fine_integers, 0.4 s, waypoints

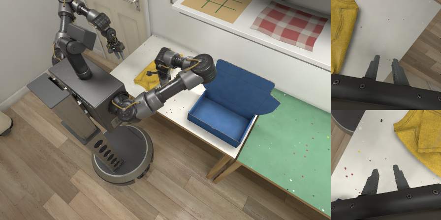R 399 -169 108, 4 14 -99, 60 79 13, 34. L 412 231 106, 10 -14 -99, -34 93 -17, 30. Base. Camera -158 -668 1060, 39 33 -86, 64 -77 -1
39862,-16885,10849,-10007,-29633,-2241,3422,41240,23093,10577,-5358,30137,-2405,2974,0,0,0

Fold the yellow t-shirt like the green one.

39742,-12690,9646,-5333,-30733,-3186,3422,40160,16630,9531,-3358,30662,-3214,2974,-5,0,3
